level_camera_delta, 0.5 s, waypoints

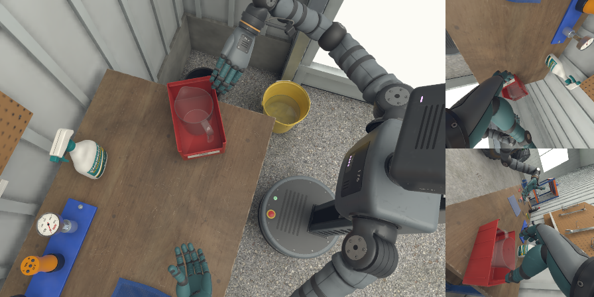R 15 783 450, -47 88 -10, -15 -19 -97, 91, tips 15 -6 124, 21 100 126, 4 99 125, -12 101 121, -27 96 107. L -104 742 -26, -38 -20 90, 3 -98 -21, 96, tips 15 36 107, 21 -129 107, 4 -131 108, -12 -131 104, -31 -125 83. Camera 1021, 1 96 29, 100 -1 0

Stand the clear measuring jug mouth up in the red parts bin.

R507492500500500500499t500500500i500500500m500500500r500500500l499504498 L499500500500500500500t500500500i500500500m500500500r500500500l500499500
